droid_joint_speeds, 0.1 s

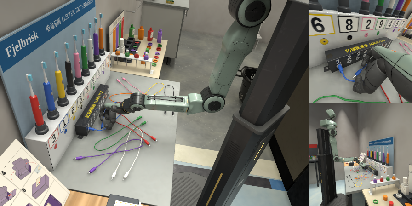R joints -50 -2 91 -25 -51 78, 454 375 20, 8 45 -89, 98 -17 0, 23, tips 22 27 129, 22 85 131, 8 52 90, -13 49 80. Torso joints 754. Base. Camera -314 815 844, 55 -58 -60, -66 -75 11

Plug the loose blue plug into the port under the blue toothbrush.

[-0.02, 0.07, -0.27, -0.09, 0.17, 0.14, 0.80, 0.000, 0.000, 0.000, 0.000, 0.000, 0.000, 0.000, 0.000, 0.000, 0.000, 0.000, 0.000, 0.000, 0.000, 0.000, 0.00]
